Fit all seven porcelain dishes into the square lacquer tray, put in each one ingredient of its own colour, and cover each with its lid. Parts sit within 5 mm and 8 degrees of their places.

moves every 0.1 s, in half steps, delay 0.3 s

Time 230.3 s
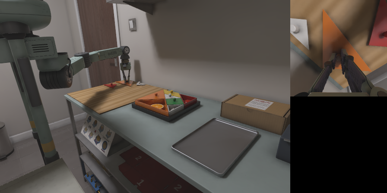C519 R457582599500600500400500497014e396528533

R500482500
R501458498
R504438493
R511424474
R518430451
R528450423
R538470396498500501500
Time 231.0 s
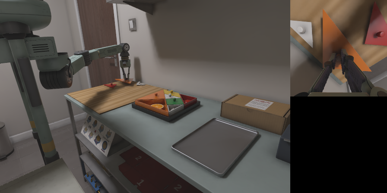C519 R457574598500600500400500498014e396524532

R543490383
R548496374
R546498376498498501500
R546500376496498501500
R547500372e514502502
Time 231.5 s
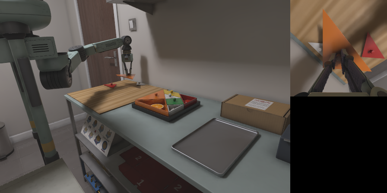C519 R465563577499600500400499498014e389518531

R548500374496500501500
R549500372
R549498372498498501500
R547498372498498501500
R546500376
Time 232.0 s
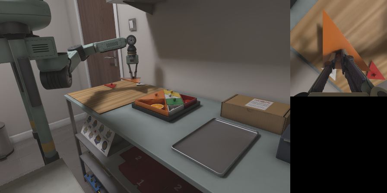C519 R477563544498600499400498497014e390517531

R548500374496500501500
R547500378
R547498378498500501500
R546500374
R546500374498498501500
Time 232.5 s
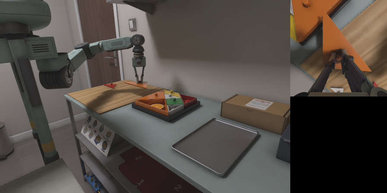C519 R489563511497600497400497496014e403514530

R545498378
R548498376
R546500382498500499500
R540504397
R530508417498500499500
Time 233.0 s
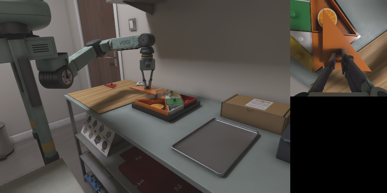C519 R501563479496600496400496495014e425510524

R520518445
R510526474
R504524493
R502514499
hold
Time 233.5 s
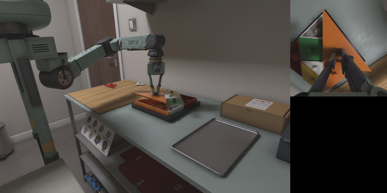C519 R510566454496600496400495495014e443509514

hold
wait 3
R499500502499498502500
R499504502
R498508499
R498510499498500499500
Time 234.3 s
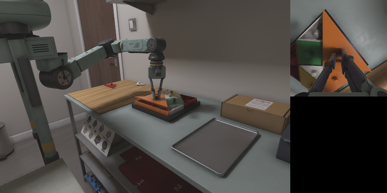C519 R511569453496600495400496495014e444511514

R500510500
R500510500
R502506501
R502502501
R503500503
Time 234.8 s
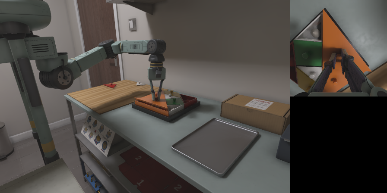C519 R511572454495600494400495494014e444512515

R503500503
R502504501503500497500
R498508499506500493500
R496506499505500495500
R496504499503500497500
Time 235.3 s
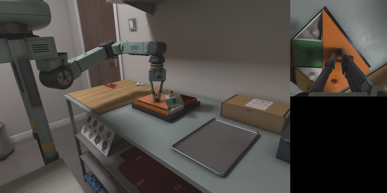C519 R511573454495600494400495494014e444513515

R499502498502500499500
hold
hold
hold
R500502500500500500512
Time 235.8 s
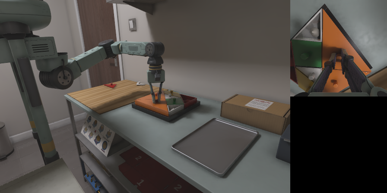C519 R511574454499600498400499494014e444512515

hold
hold
hold
hold
hold
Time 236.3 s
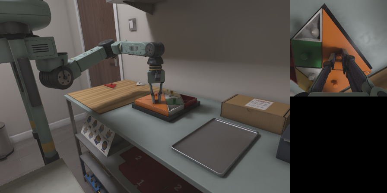C519 R511574453499600498400499494021e444512515

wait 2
R500494500
R499484502500500500508
R499470504
R493462510
R481470530
R466484553
